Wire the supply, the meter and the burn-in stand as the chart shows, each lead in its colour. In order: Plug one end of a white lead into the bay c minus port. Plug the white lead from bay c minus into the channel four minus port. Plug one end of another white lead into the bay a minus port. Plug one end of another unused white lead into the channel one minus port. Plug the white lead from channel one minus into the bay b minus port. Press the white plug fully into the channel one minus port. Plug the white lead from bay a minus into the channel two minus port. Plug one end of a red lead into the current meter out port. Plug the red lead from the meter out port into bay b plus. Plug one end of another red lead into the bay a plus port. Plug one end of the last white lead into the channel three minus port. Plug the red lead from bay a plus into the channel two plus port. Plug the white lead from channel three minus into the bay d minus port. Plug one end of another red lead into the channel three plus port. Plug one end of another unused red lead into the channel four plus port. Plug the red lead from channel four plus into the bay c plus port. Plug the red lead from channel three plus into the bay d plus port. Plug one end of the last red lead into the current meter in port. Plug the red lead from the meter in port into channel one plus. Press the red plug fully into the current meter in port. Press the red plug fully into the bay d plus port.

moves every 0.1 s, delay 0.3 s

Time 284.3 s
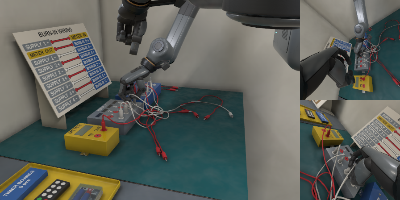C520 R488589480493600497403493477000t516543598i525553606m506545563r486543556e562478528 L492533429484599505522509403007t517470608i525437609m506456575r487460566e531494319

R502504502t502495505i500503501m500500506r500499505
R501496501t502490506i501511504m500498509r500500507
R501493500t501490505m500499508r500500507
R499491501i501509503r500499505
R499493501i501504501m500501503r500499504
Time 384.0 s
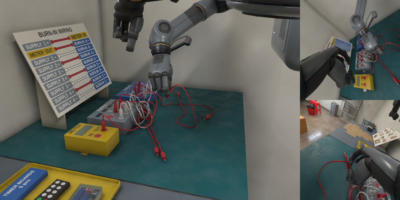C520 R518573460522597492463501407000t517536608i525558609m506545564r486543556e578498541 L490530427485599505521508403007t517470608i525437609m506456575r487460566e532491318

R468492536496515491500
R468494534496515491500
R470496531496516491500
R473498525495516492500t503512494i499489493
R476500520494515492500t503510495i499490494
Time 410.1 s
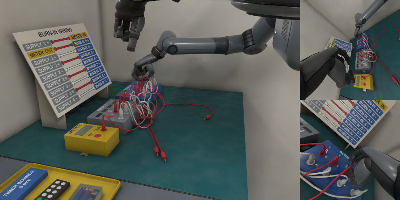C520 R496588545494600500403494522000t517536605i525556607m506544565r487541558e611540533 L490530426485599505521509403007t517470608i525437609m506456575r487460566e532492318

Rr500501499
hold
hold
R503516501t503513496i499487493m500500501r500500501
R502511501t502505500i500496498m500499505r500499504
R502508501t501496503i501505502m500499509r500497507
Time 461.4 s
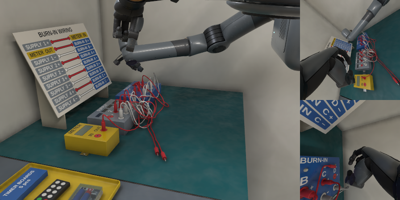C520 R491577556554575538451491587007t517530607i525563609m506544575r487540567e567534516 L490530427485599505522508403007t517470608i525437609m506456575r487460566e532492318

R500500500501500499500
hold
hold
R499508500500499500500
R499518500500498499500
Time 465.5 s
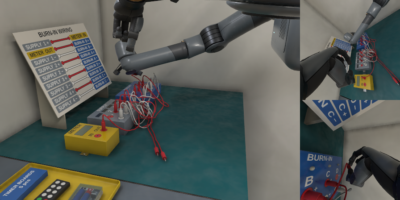C520 R492578557555573541450490586000t517535607i525557609m506545564r487542557e568534517 L490530427485599505521508403007t517470608i525437609m506456575r487460566e532491318

R505499501491505515500t503514493i499486491 L491497523498494496500
R505500502491504516500t502510496i499489494m500500499r500500499 L487497534498491493500
R505501502491504516500i499490494 L483498543497488492500
R505501502491504516500 L482500548497486492500
R505500502491503516500t503510495 L481502550497486492500
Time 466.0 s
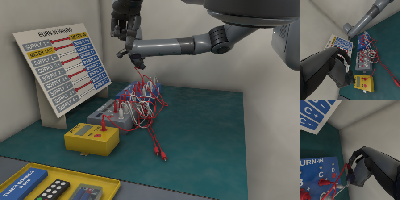C520 R495575557537590523463492592000t516535607i525557609m506545564r486543557e578538522 L487529434489599502529505404007t517470608i525437609m506456575r487460566e523496328

R506500502491503516500 L481504550497486492500
R506501501491503517500r500500501e526510504 L481507550498485492500
R506501501492502517500m500500501 L482510549499485493500
R506501502492502517500 L481513549499485494500
R506501502491502517500 L482515547498486494500
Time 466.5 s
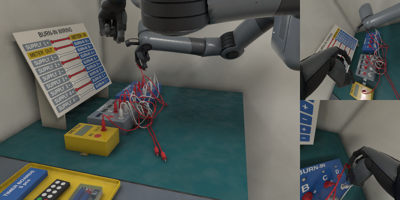C520 R497576558508600504471499596000t517535608i525557609m506545563r486543556e591544524 L477530460506600496552493415007t517470608i525437609m506456575r487460566e510498359

R505502501491502517500 L484516542499487495500
R505502502492502517500 L486515535500489496500
R505502501492501517500 L490512524500492497500
R505503500492501517500 L494508514500495499500
R505504500492502518500 L496504506
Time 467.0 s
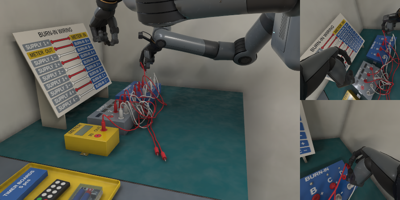C520 R499577558476596488474505597000t517535608i525557609m506545564r486543557e605550522 L468538484520598496570483431007t517470608i525437609m506456575r487460566e510498388

R505506499493502517500
R504510499494502516500
R503513499494501514500
R503512499496501510500
R502509500498501506500
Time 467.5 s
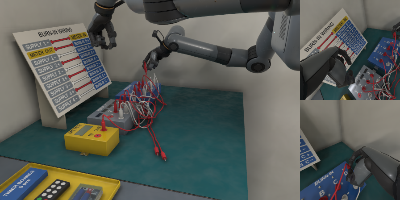C520 R500579558447581476475511596000t517535608i525557609m506545564r486543557e616557515 L466541490522598497574481435007t517470608i525437609m506456575r487460566e512498394

hold
R500502500500500501500
hold
hold
hold
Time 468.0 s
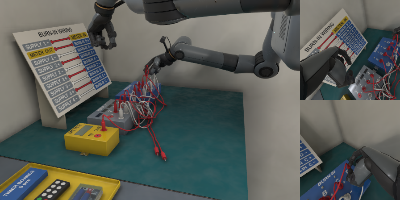C520 R501583558436572473474513596000t517535608i525557609m506545564r486543557e619559511 L466541490521598497574482435007t517470608i525437609m506456575r487460566e512498394

R500504499e501499501
R500508499e501500500
R500510499e500501499
R500509499t502509496i499489493
R500507500
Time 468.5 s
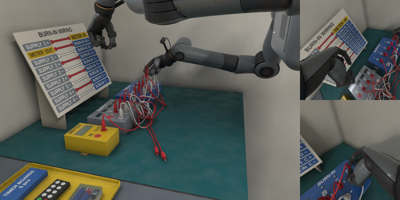C520 R501585558436572473474513596000t517535608i525557609m506545564r486543557e620559511 L466541490521598497574482435007t517470608i525437609m506456575r487460566e512498394

R500505500t502511495i499490494
hold
hold
hold
R500499498
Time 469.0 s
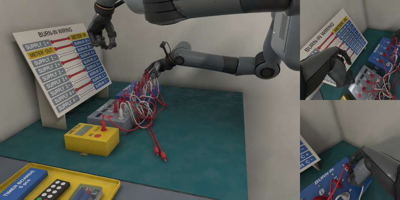C520 R500588557436572473474513596000t517535608i525557609m506545564r486543557e620559510 L466541490521598497574482435007t517470608i525437609m506456575r487460566e512498394

R499499496
hold
R500500498
hold
hold
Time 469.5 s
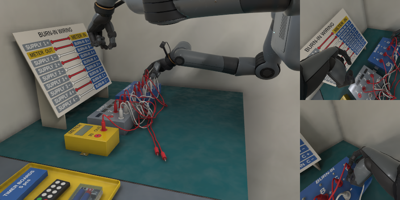C520 R500588556436572473474513596000t517535608i525557609m506545564r486543557e619559509 L466541490521598497574482435007t517470608i525437609m506456575r487460566e512498394

hold
R500500500498500500500t502510495
R501500501495500501500
R501500502495500501500
R501502501
R500504500
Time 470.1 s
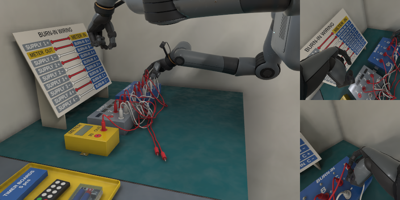C520 R500588556436571472474515595000t516535608i525557609m506545564r486543557e619559510 L466541490521598497574482435007t517470608i525437609m506456575r487460566e512498394

R500505500
R500504500i499490495
R500504499
R500505499i499490494
Rt503512494i499488493
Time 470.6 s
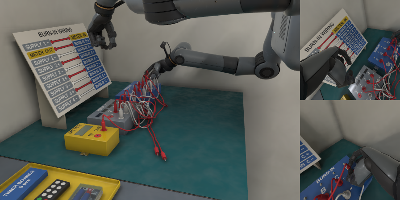C520 R500590557435570469474518595000t516535608i525557609m506545564r486543557e619559510 L466541490521598497574482435007t517470608i525437609m506456575r487460566e512498394

Rt503514492i499486491
R500504500t504516491i499484490
R501505500t504518490i499483489
Rt504520489i498481487
R500503499 L500500500
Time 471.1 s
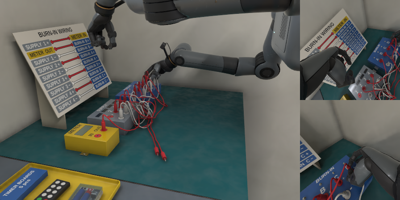C520 R500590557435570469474518595000t516535608i525557609m506545564r486543557e619559510 L466541490521598497574482435007t517470608i525437609m506456575r487460566e512498394

R500504499
hold
hold
R500504500498500500500
R500504500497500500500
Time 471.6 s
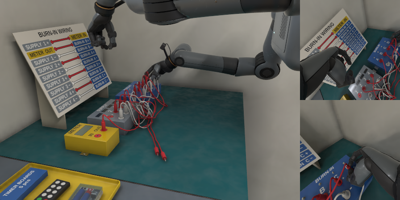C520 R500591557435570469474518595000t516536608i525557609m506545564r486543557e619559509 L466540490521598497574482435007t517470608i525437609m506456575r487460566e512498394

hold
R501505500
R501506500
hold
R500506499
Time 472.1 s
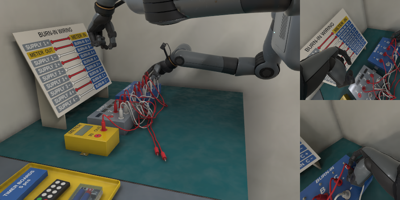C520 R500591557435569468474519595000t516536608i525557609m506545564r486543557e619559510 L466541490521598497574482435007t517470608i525437609m506456575r487460566e512499394

R500506499
hold
hold
hold
Rt507520487i499483488
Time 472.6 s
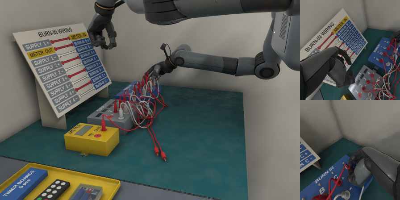C520 R500591557435569468474519595000t514535608i525556609m506545564r486543557e619559510 L466540490521598497574482435007t517470608i525437609m506456575r487460566e512498394

Rt506518489i499485490
R500503499502500498500t502508496i499493496
R500500499506500496500t499500500i500500501
R500498499508500492500t499499500i500501500
R500495499508500488500t500497500i500502500
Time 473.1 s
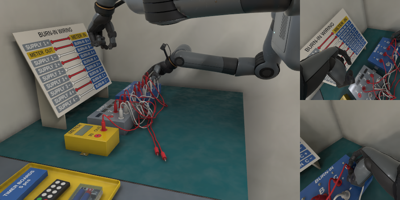C520 R500592557435569468474519595000t515535608i525556609m506545564r486543557e619559510 L466541490521598497574482435007t517470608i525437609m506456575r487460566e512499394

R499493499508500485500i500503499
R498492499508500485500t500497500
R499493499508500485500t500498500i500502500m500500501r500500501
R499493500508500485500t501499499m500499505r500499505
R499494499507500485500t502500499m500500506r500499505
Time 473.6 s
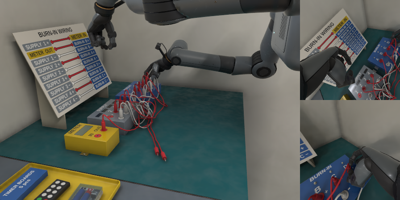C520 R501590557450584479476510597003t515533608i525559609m506545564r486543557e614558512 L466541490521598497574482435007t517470608i525437609m506456575r487460566e512498394

R499494499507500485500t502501500m500500506r500499505
R499496499508501485500m500500506r500499505
R498498499507501485500m500499505r500499504
R498499499507500485500t501500500r500499503
R499499499507500486500
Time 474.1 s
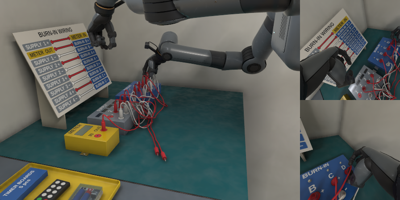C520 R501587557476597492478502598004t516532608i525560609m506544570r487542563e604554517 L466541490521598497574482435007t517470608i525437609m506456575r487460566e512498394

R500499500505500490500
R500499500
R500500500500500499500
hold
hold
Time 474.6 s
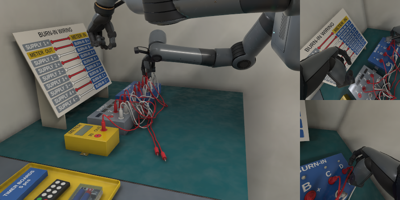C520 R501587557498600504478496598003t517532608i525560609m506543574r487540566e597551518 L466541490521598497574482435007t517470608i525437609m506456575r487460566e512498394

Rt500502500i500498500
Rt500501499i500499499
Rt501508496i499492496m500500499r500500499
Rt500503500i500497500m500500501r500500501
Rt501506498i500495498m500500499r500500499
Rt502512494i499489494m500500497r500500497
R500503500t502512494
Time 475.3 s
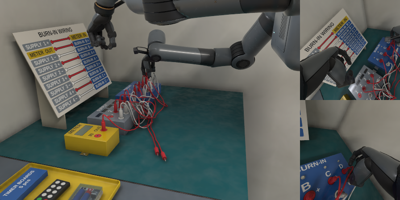C520 R501587557499600503478496598000t518536606i525556607m506543574r487540566e596551518 L466541490521598497574482435007t517470608i525437609m506456575r487460566e512498394

R500506501t501511495i499490494m500500497r500500497
R500509500t501509496i499491495m500500497r500500497
R500512500500500499500t501507497i499492496m500500497
R500514501t501506498i499493497m500500497r500500497
R500515501i499494497m500500497
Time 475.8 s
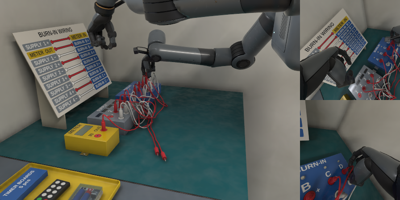C520 R501587557498600504478496598000t517538606i525555608m506544571r487540563e596551518 L466540490521598497574482435007t517470608i525437609m506456575r487460566e512498394

R501515500t502506498i500495498m500500497r500501497
R501517500i499494497m500500497
R501519501t502508498i499492496m500501498
R501520501t502510497i499490495m500501498r500501499
R501521501t503513496i499487494
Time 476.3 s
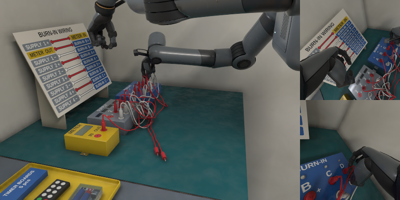C520 R501589557498600505478495597000t516537605i525556608m506544566r487541558e596551517 L466540489521598497574482435007t517470608i525437609m506456575r487460566e512498394

R501522501t504515494i499485492r500501499
R501523501t504516494i499484492
R501524501
Rt504517494i499484491
R501525501
hold
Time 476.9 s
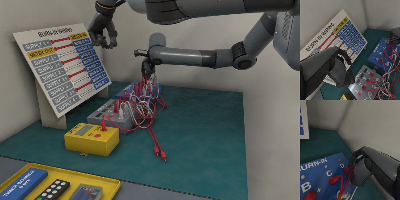C520 R501589557496600506478494597000t516537604i525556607m506545563r486543556e596552517 L467540489521598497574482435007t517470608i525437609m506456575r487460566e512499394

hold
Rt504518493i499483490
R501526500
hold
R501525500t504519493i498482490
Rt505520492i499481489
hold
hold
R501526500
hold
hold
R501525500
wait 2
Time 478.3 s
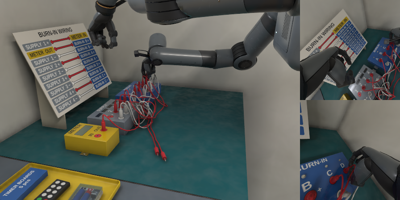C520 R501589557496600506478494597000t516538603i525555606m506545563r486543556e596552517 L467540489521598497574482435007t517470608i525437609m506456575r487460566e512499394

R502520500t504517494i499484492 L498503501499498501500
R502515500t503509498i499491496m500500504r500499503 L501502497498496502500e497497489
R502510500t501497502i500502501m500501507r500498508 L505501491496494505500
R502506500t501491504i501508503m500499510r500500507 L510499484495491508500
R503503500t501490504i501509503m500499508r500499507 L515500479494489510500
R504500500t501489505i501510504r500499506 L517501475493487511500
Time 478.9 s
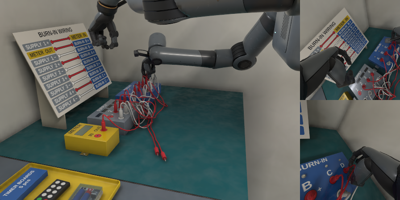C520 R501589557498600505478495597000t516539604i525555606m506545567r487541560e597552517 L468540486517598495578484440007t517470608i525437609m506456575r487460566e510498390

R506494503t500496501i501508504r500499505 L518502475492486511500
R508486505t500500499i501507503r500499504 L518504476491486510500
R510475508t500501499i501507502r500500502 L519507476491486510500
R513462511t500501500 L521508475491486510500e500499497
R513452507501500501500i500502499r500500498 L523508474490486509500e500498503
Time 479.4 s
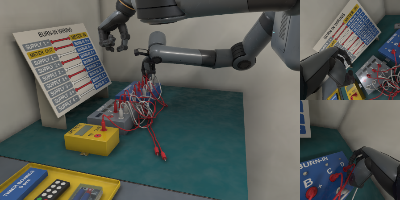C520 R502588555499600502477497597008t517529608i525562610m506544575r487540569e598552517 L475541473500599485592494462007t517470608i525437609m506456575r487460566e509497380

R510457499500498501500i500497498r500500497 L521511474490485508500e500499506
R503461494500493501500i500496499e502495509 L517516473490485507500e500496506
R499464489500489501500i500496499e504493508 L516518472490484507500e500489508
R500469484499485501500i500498500e506495506 L517519472490484506500e501485511
R502472480499482502500e508498504 L520521472489484505500e502486514
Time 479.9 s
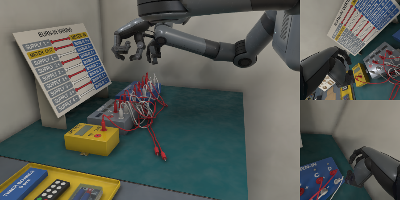C520 R508566558497600503474496596008t517529608i526565609m506544575r487540567e600549522 L486546459490594467599506488007t517470608i525437609m506456575r487460566e509497381

R503476480499482503500e510499504 L520522474489484505500e503484519
R503479480498482503500e506500502 L519525475490484504500e505480523
R501482481498481503500e509500503 L518527474490483503500e506483525
R500483480499481503500 L517529473490483503500e507489524
R501485479499481503500 L518531473490483502500e507499523
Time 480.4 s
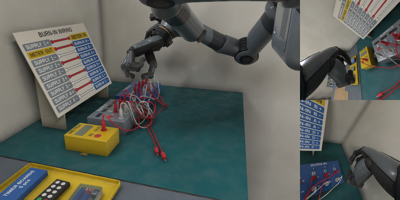C520 R508551548492600500446496584007t518530608i525563609m506544575r487540567e604548524 L496558443493586449597517515007t517470608i525437609m506456575r487460566e510488388

R502487480499481502500 L519533474491483501500e508502523
R502489480499481502500 L519536473491483500500e510504526
R501492480498481502500 L518537474492483499500e511506525
R501493480498481503500 L515536477493485499500e508515516
R501495479499481502500 L512533481494488499500e504526507
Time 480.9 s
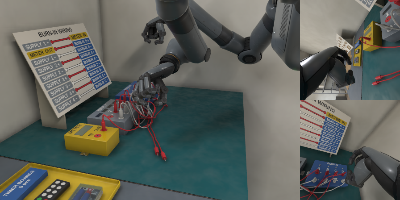C520 R508543537488599495420494559007t518530608i525563609m506544575r487540567e608548526 L507575428509575435587526541007t517470608i525437609m506456575r487460566e514487401

R501497479499481502500 L509524487497492499500e502523503
R501499479499481502500 L505515493499496500500
R501501482499483502500 L502507498500498500500
R501503485499485501500 L501503500
R501503489500490501500
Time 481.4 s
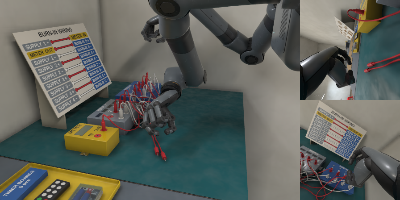C520 R509541526487598488404491528007t518530608i525563609m506544575r487540567e611548525 L513589419523569431578529555007t517470608i525437609m506456575r487460566e517496406

R500502493500494501500
hold
hold
hold
L500508498
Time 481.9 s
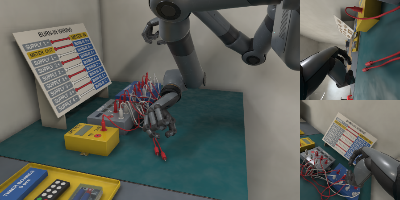C520 R509542521487598486401489511007t518530608i525563609m506544575r487540567e612549525 L513590419524569432578529556007t517470608i525437609m506456575r487460566e517497406

L500516496499500500500
L501523495499501500500
L501526495
L500523497
L500516499
R500500500500499500500 L500510500
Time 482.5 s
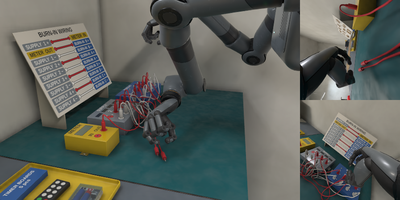C520 R509542521487598485401489511007t518530608i525563609m506544575r487540567e612549525 L513598417523568431578530555007t517470608i525437609m506456575r487460566e518504407

L500506500
R500500500500500500500 L500503500
hold
hold
Lt502501500
